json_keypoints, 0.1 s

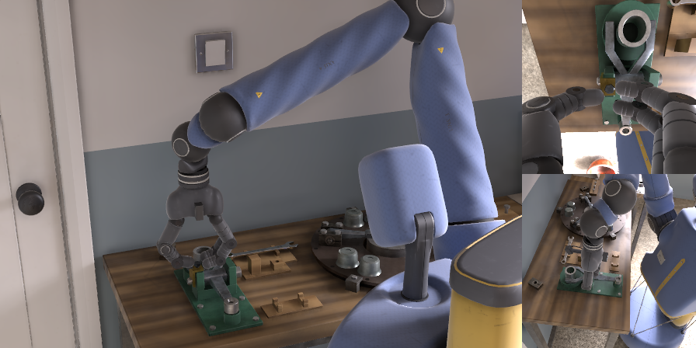R 543 39 83, 0 -1 -100, -48 -88 1, 13, tips 0 -19 159, 15 17 160, -15 17 160. Camera -588 951 877, 67 -64 -38, -70 -72 -1
{"arm": {"points": [542.8, 39.4, 203.3, 550.6, 53.4, 83.2, 534.6, 24.3, 83.4], "thumb": [0.0, -18.6, 158.7], "index": [15.2, 17.4, 160.1], "middle": [-15.2, 16.6, 159.8]}}

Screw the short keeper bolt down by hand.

{"arm": {"points": [542.2, 36.8, 203.1, 543.3, 53.1, 83.1, 540.6, 19.6, 83.2], "thumb": [0.0, -18.5, 158.7], "index": [15.2, 17.8, 160.2]}}
